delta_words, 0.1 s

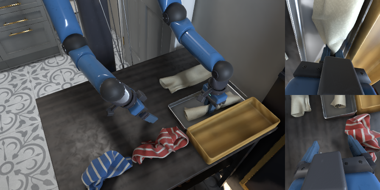R 14 694 521, 51 82 27, 46 0 -89, 94. L 287 771 585, 0 100 0, 46 0 -89, 18. Base. Camera 790, 0 76 65, 100 1 0

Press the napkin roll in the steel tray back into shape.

R right 0 L down 2 away 1 tipaway 0 close 1 B500500500
